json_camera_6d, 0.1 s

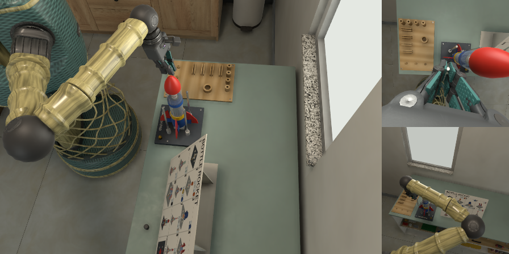R -84 -213 1191, 26 51 82, -35 84 -41, 7. Base. Camera 1236, -6 -47 -88
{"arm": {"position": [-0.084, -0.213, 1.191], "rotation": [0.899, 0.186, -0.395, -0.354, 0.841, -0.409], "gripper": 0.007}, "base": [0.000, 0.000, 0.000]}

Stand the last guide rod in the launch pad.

{"arm": {"position": [-0.107, -0.184, 1.193], "rotation": [0.866, 0.255, -0.430, -0.434, 0.809, -0.396], "gripper": 0.000}, "base": [0.000, 0.000, 0.000]}
